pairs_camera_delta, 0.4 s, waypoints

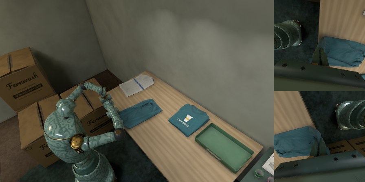R -196 265 1575, 21 69 69, -87 46 -19, 4. L -290 142 1729, 21 69 69, 87 -45 18, 4. Base. Camera 1428, -14 -73 -67

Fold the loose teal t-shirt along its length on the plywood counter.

R: position x=+0 y=+0 z=+0 rotation rx=+0.0 ry=+0.0 rz=+0.0 grip=-2 | L: position x=+0 y=+0 z=+0 rotation rx=-0.5 ry=-0.1 rz=+0.2 grip=-1 | base forward=+26 left=-3 turn_left=+0.0
